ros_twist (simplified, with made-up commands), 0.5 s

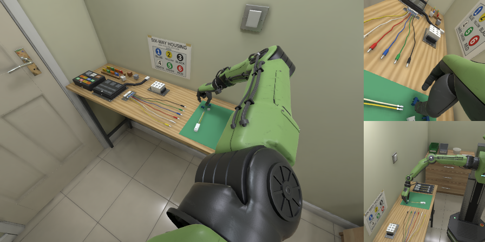R 374 -676 851, 0 0 -100, 100 -8 0, 15, tips 15 26 124, 15 68 126, 6 44 75, -10 40 66. Head -55 48. Camera 95 -64 1424, 38 -55 -74, -82 -57 0

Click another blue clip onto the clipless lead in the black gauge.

twist: {linear: {x: 0.002, y: 0.000, z: -0.051}, angular: {x: 0.00, y: 0.00, z: 0.00}}
gripper: {position: 0.015}
thumb: {thumb_x: 0.000, thumb_y: 0.000, thumb_z: 0.000}
index: {index_x: 0.000, index_y: 0.000, index_z: 0.000}
middle: {middle_x: 0.000, middle_y: 0.000, middle_z: 0.000}
ring: {ring_x: 0.000, ring_y: 0.000, ring_z: 0.000}
head: {pan: 0.00, tilt: 0.00}
